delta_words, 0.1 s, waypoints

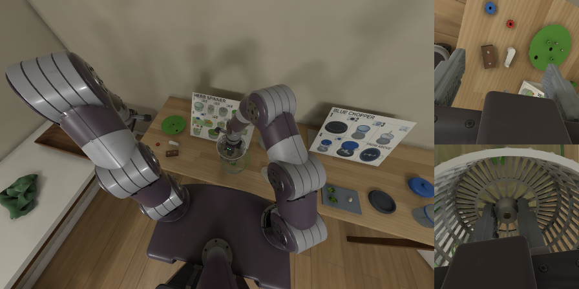R 75 708 375, -1 100 0, -38 0 -92, 27. L -387 553 408, -19 94 27, 11 -25 96, 94. Base. Camera 871, 0 86 51, 100 0 0

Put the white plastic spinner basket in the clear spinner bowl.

R right 18 down 3 near 4 ccw 2 close 27 L right 0
